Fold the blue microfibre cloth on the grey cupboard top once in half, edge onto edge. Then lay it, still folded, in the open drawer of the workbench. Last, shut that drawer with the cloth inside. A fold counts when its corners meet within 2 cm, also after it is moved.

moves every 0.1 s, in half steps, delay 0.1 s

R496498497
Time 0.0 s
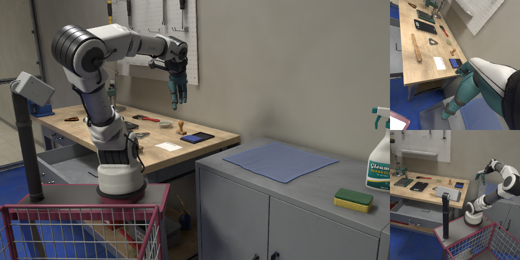C516 R479562569500600500506500600096t515488623i521606624m504606625r487607622e428506462

Rm500498500
Ri498500500m500481499r500489501
Ri496500500m500456485r500458494
Ri495500500m502446462r502437467
Rm502460457r503451448
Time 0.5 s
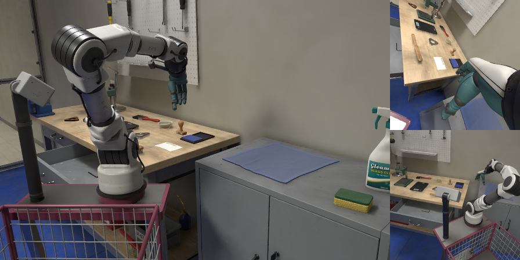C516 R479562569500600500506500600085t515488623i518605624m504571617r487575620e428506462

Ri498500500m502484470r502479458
Rr501497480
Rm500499494r500499493
R499496498t500501500i500499500m500499496r500500495
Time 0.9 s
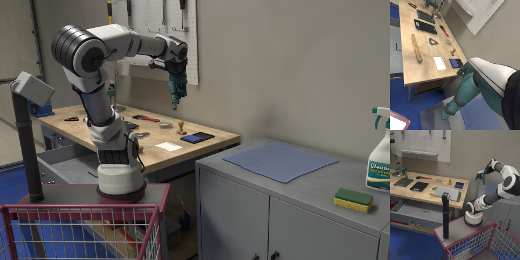C516 R479562569500600500506500600072t515488623i515605624m506544578r490540570e428506462

R508498507500506500500t500512501i500489501m500500497
R523502520500516500500t500515501i500487501
R543504536500530500500t500514501i500485501
R561506554502542499500t500513500i500486500
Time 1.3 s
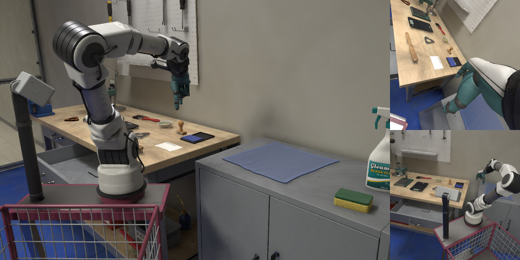C516 R483563572499600500513500599053t515501624i515593625m506544575r490540566e428504465

R577510568501550497500t500514500i500487500
R588512576499556498500t500507500i500495500m500500499
R594514578499560498500t501519498i501483498m500500497r500501498
R596516574501562497500t500501500i500497500m500499500r500501500
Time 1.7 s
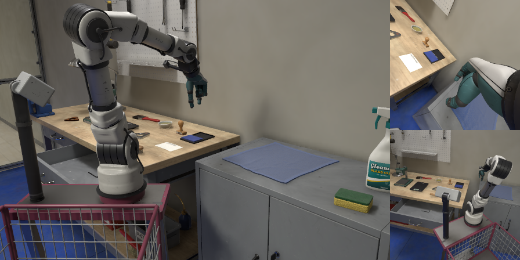C516 R500566587499600499548501588033t515514624i515580625m506544574r490540566e427491489

R598518565501562497500t501515497i501483497m500500499r500500499
R600520550502562499500t499494501i499506501m500500502r500500501
R605524534504558498500
R616528521506554499500m500500501r500500501
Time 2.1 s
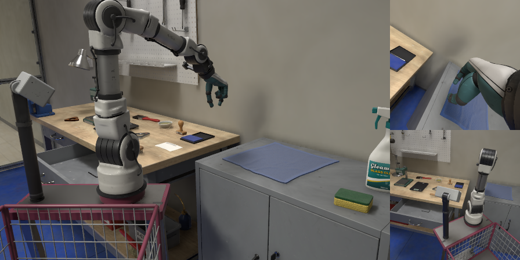C516 R521570599499600500581501558021t515521624i516571625m506543574r490540565e431484520

R625532504509550500500t500497500
R625536486509546500500i500501500
R625538468509544500500
R623540455509542500500
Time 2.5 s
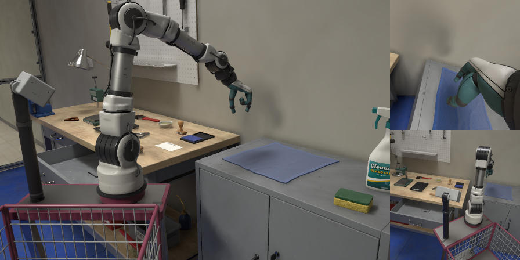C516 R547578599499600506596500527029t515516624i515577626m506543574r490540566e444486541

R622540449511542499500
R619542446512542501500
R615540444509538500500
R612538443507534501500
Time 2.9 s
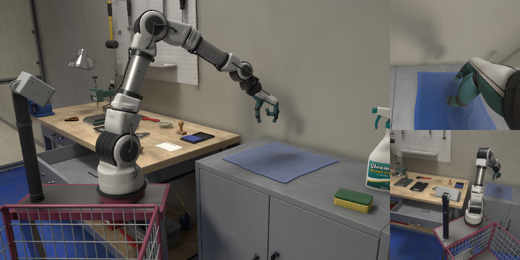C516 R570586591500599512600500500029t515516624i515577626m506543574r490540566e461492555

R606536444507528501500
R606538439509528500500
R603538438508528498500
R602536437506528499500
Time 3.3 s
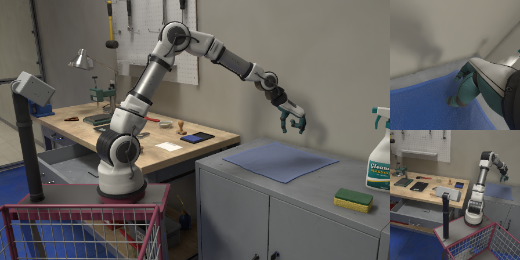C516 R597596577502598519597503475029t515516624i515577626m506543574r490540566e480502560

R599536438507526501500
R588532444507522501500
R573526454506518499500
R553516467504514498500
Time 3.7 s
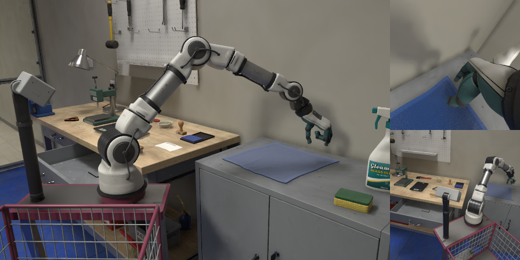C516 R617605565505597523591505458029t515516624i515578626m506543574r490540566e498515560

R531508477504510498500
hold
hold
R497494499
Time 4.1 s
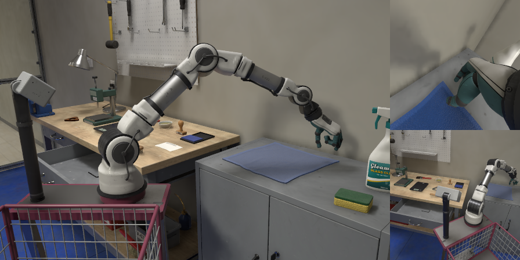C516 R623607561506597524588506453029t515516624i515577626m506543574r490540566e504521559

hold
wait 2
R496492497
hold
hold
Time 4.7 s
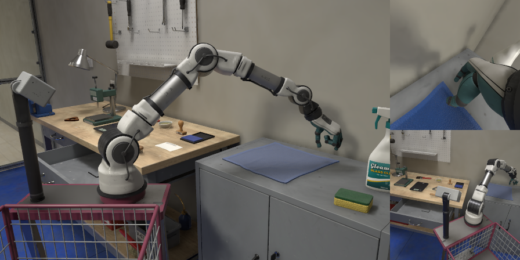C516 R623606561507597524588506453029t515516624i515577626m506543574r490540566e504521559

hold
R506510504502504499500
R515526508506508499500
R524540512508510498500
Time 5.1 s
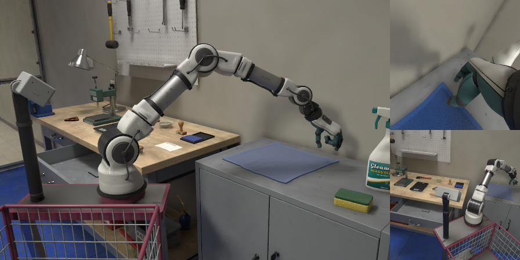C516 R624608562507597525587506452029t515516624i515577626m506543574r490540566e504522560

R526544511508512498500
R522540511506508499500
R512530505504504498500
R503526501504502498500
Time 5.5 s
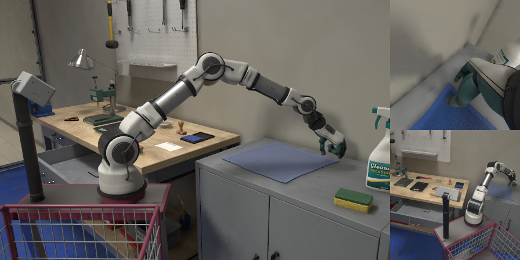C516 R630617565510595529584508447029t515516624i515577626m506543574r490540566e510530562

R499522498502502499500
R498512496
hold
R497500499
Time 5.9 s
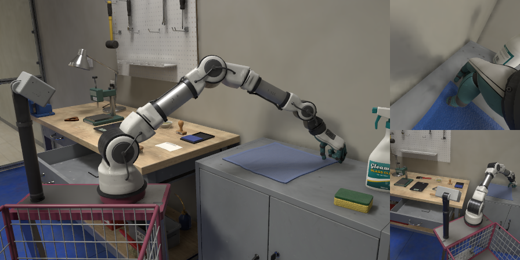C516 R630621565511595530584508446029t515516624i515577625m506543574r490540566e511532563

hold
Rt500505500i500495500
R497502499
R497504499t500505500
Rt500504500i500495500
Rt500504500i500495500
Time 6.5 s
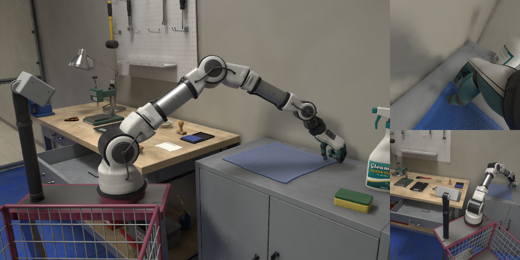C516 R630621565511595530584507445024t515521624i515575626m506543574r490540566e512532563

Rt500504500i500495500
Rt500504500i500494500
Rt500504500i500494500
Rt500504500i500493500
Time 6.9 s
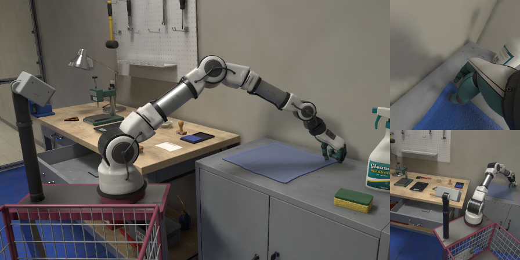C516 R630621565512595530584507445019t515525625i515574626m506543574r490540566e512532563

Rt500504500i500492499
Rt500504500i500491499
Rt500504500i500492499
Rt500504500
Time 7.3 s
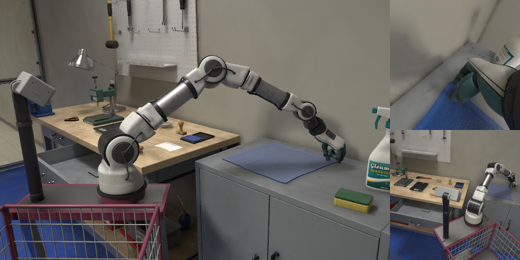C516 R630621565511595530584507446011t515530625i515569626m506543574r490540566e512532563

Rt500505500i500494500
Rt500505500
Rt499505500i500494500
Rt499506499i500493499
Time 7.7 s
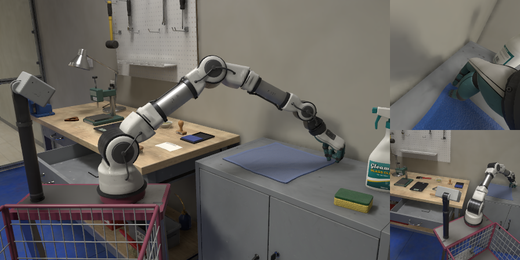C516 R630621565511595530584507446005t516534625i515564626m506543574r490540566e512532563

Rt500506499i501492499
Rt500506500i501493500
Rt500505500i501494500
R496500500t500507499i501494499
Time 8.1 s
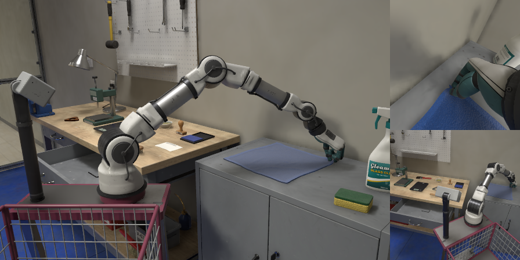C516 R630621565511595530584507446000t515539625i516558626m506543574r490540566e512533563

R489490501t500508499i501492499
R483478502t500502499
R481470503t501512495i502487495m500500499r500500499
R483470502t502524490i504477490m500500497r500500497
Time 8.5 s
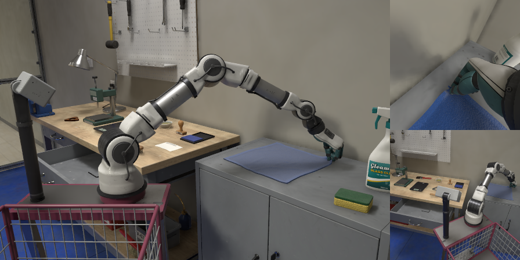C516 R629620565511595530584508446000t515540626i516555626m506543574r490540566e510531563

R489478501t504533485i506470485
R495488498t503532485m500500497r500500497
Rm500500497r500500497
Rm500500497r500500497
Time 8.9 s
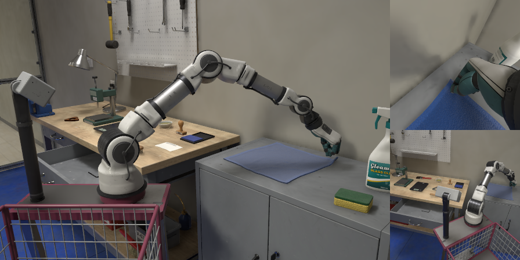C516 R627616566511595530584508446000t514544624i517552626m506543571r490541563e508528563

Rm500500497r500500497
Rt504526488i505474487m500500497r500501497
Rm500500497r500501497
Rt504525488i505475487m500500497
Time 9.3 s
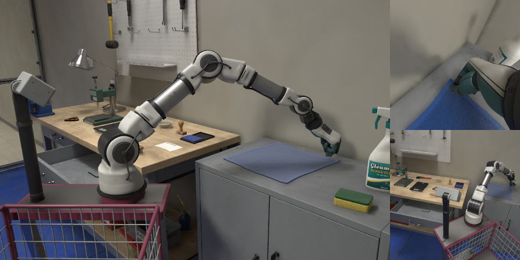C516 R627616566511595530584508446000t514544624i517552626m506544567r490541559e508528563

Rt504523489i505477489r500501498
Rt503515493i503484493m500500497r500501498
Rt502508496i502492497r500501498
Rt501502498i501498499r500501498
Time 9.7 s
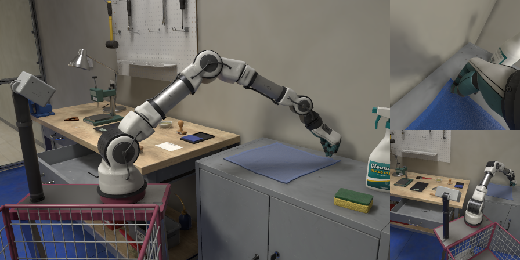C516 R627616566510595530584508446000t514543624i517552626m506544563r490542556e508528563

R501498497t501499499i501502500m500501500r500501500
R508498494t500487501i499513502m500500502r500498505
R507500492t500475500i498524501m500499506r500499507
R502498495t500475500i498524500m500499511r500499506
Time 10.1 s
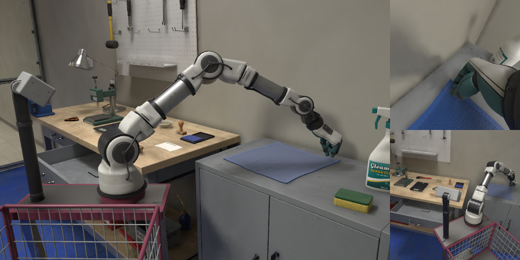C516 R628616565510595530584508446002t514535624i517560627m506544564r490542558e509529563

Rm500500509r500499506
Rt500494500r500499505
R503496496i500501499
R508498494
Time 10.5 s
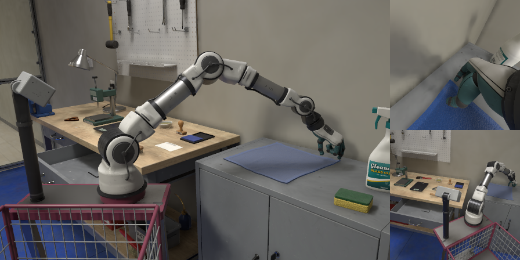C516 R628617565510595530584508446032t514515624i515580626m506543574r490541565e509529563

R511502490i500499500
R511502490
R509504491t501501500
R504504495i500499500
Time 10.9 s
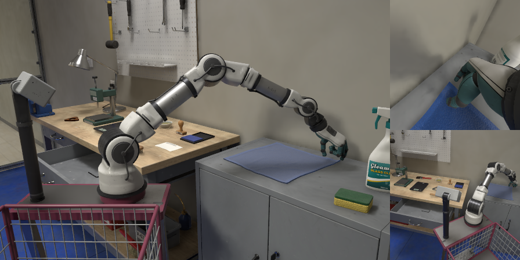C516 R630618564510595530584508446032t514515624i515579626m506543574r490541566e511531562

R501504497
R499504498t500501500
R499504498
R497504499
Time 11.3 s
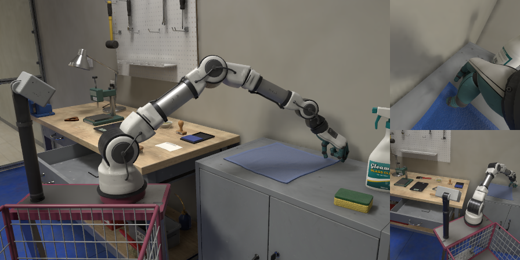C516 R631620563510595530584508446030t515516624i515578626m506543574r490541566e512532561

R497504499
R497506499
hold
hold
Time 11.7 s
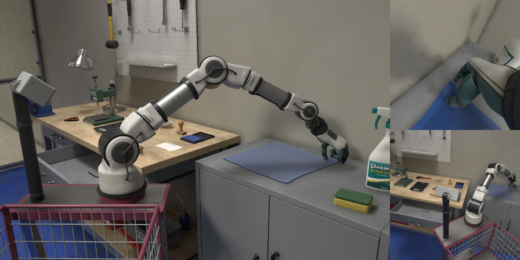C516 R631621563511595530584508446030t515516624i515578626m506543574r490541566e512533562

Ri500498499
R497502499499500498500t500504500i500494499
R497502499498500496500i500495500
Rt500504500
R496500497t500504500i500496500
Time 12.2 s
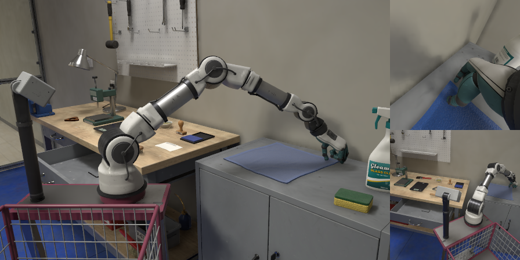C516 R631621563513595529584505446025t515519624i515575625m506543574r490541566e512533562

Rt500504500i500495500
Rt500504500i500495500
Rt500504500i500495500
Rt500504500i500494500
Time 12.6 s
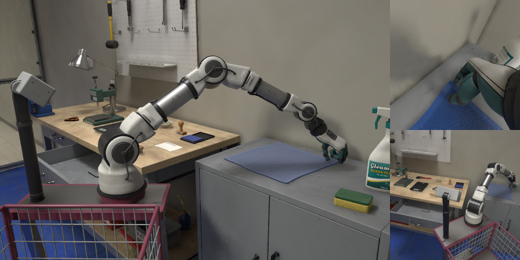C516 R631621563513595529584505446020t515522624i516572626m506543574r490541566e512533563

Rt500504500i500494500
Rt500504500i500494500
Rt500505500i500493499
Rt500505500i500493499
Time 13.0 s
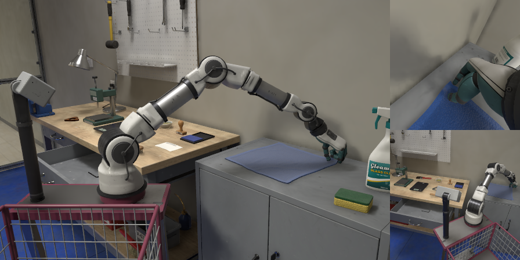C516 R631621563513595529584505446015t515526625i516568626m506543574r490541566e512533563

Rt500505500i500493500
Rt499505500
Rt499505500i500495500
Rt499506500i500493500
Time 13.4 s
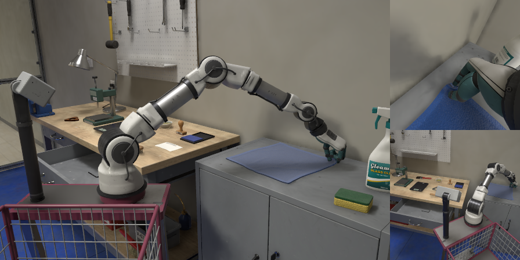C516 R631621564512595529584506446006t516531625i516560626m506543574r490541566e512533563

R496500497t500507499i501493499
Rt499507499i501492499
Rt499507499i501493498
hold
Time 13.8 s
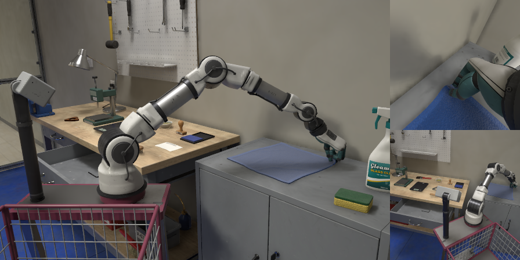C516 R631621564512595529584506446000t516536625i516553626m506543574r490541566e512533563

Rt499508498i501492498
Rt501521493i504482493m500500498r500500498
Rt502530487i505472486m500500497r500500497
Rt503532486i507469484m500500497
Ri506470484m500500497r500500497
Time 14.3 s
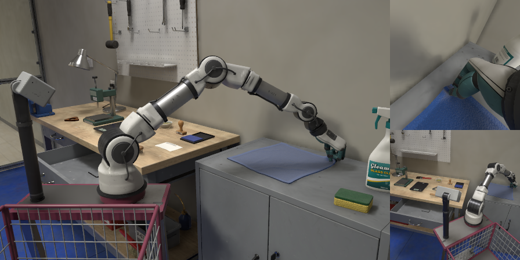C516 R631621564512595529584506446000t516536625i517551626m506543572r490541564e512533562

Rm500500497r500500497
Rm500500497
R498498496m500500497r500500497
R496494497m500500497
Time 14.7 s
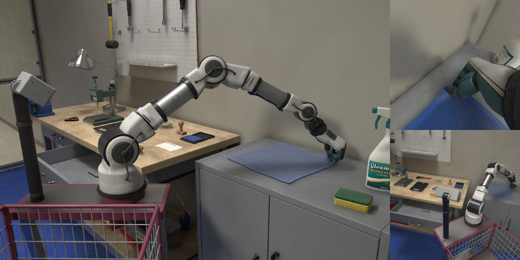C516 R631621564512595529584506446000t516537625i517551626m506543568r490541560e512533562

R490486498m500500497r500501497
R485476501501500502500m500500497
R483468502m500501498r500501498
R485472501501500502500r500501499
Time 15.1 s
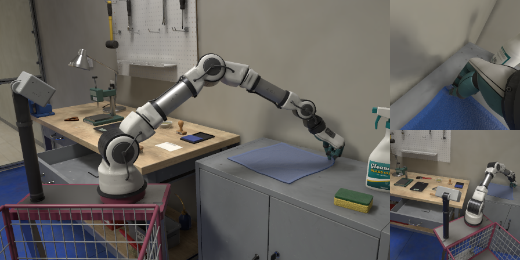C516 R630619564512595529584507446000t516537625i517551626m506544564r490542557e511531563

R488482499501500502500m500501499r500501499
hold
hold
R478492500494492501500
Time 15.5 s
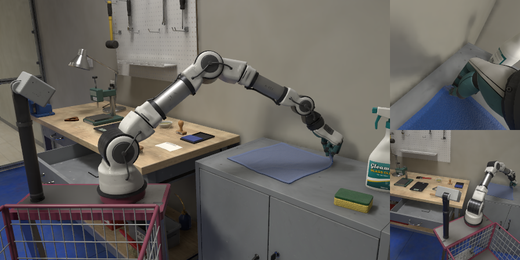C516 R628616564510595530584508446000t516537625i517551626m506545563r490543556e509528562

R454488503487484500500
R436482506480476501500
R428482503478472500500
R424482501478470500500
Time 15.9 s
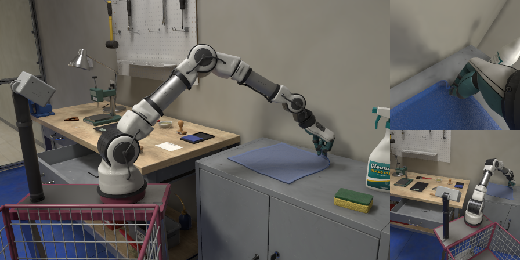C516 R618614565507598521590503456000t516537625i517551626m506545563r490543556e503522564

R422482497480466501500
R424484492483462502500
R423486485486458503500
R423488481486456503500
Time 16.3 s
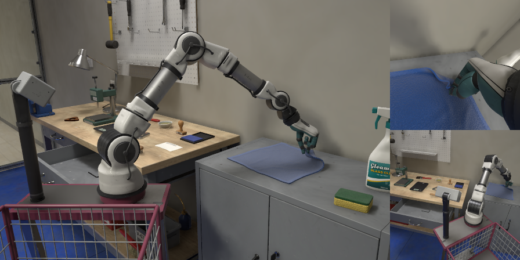C516 R602612564503600508598499481000t516537625i517551626m506545563r490543556e492511560

R426488477487454502500
R436490472492456502500
R447492466496458502500
R454492463499460503500e492484383
